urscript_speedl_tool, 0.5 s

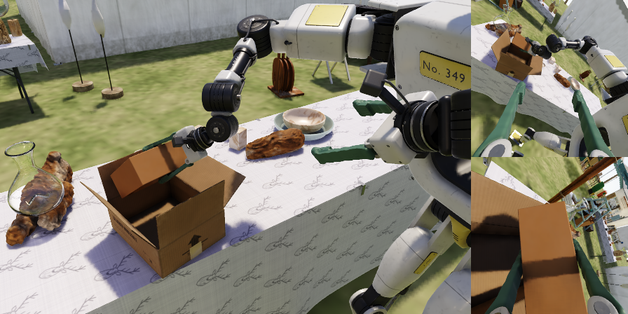R -244 561 889, -82 55 14, -44 -77 46, 90. L 183 277 540, -35 45 82, 67 -49 56, 104. Camera 856, -1 52 86, 100 1 0

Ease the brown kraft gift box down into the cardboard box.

speedl(in_tool([-0.070, -0.155, 0.121, -0.03, -0.02, -0.03]), a=5) # right
rq_move(86) # right
speedl(in_tool([-0.017, -0.141, 0.180, 0.31, 0.19, -0.61]), a=5) # left
rq_move(69) # left
